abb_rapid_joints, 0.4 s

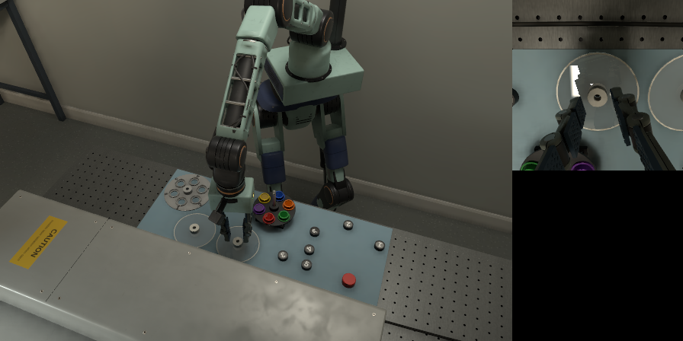R joints 44 51 9 73 -8 57 -11, 512 -374 50, 1 1 -100, -38 -92 -1, 35. Torso joints 383. Camera 1124 -484 941, -66 18 -73, 29 96 -2
MoveAbsJ [43.6,51.3,9.5,72.8,-8.2,56.6,-10.5], vmax, fine, tool0;
g_MoveTo 34.6;
Set_torso [382.8];

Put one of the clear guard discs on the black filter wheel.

MoveAbsJ [43.4,52.7,9.2,73.9,-8.3,53.6,-10.3], vmax, fine, tool0;
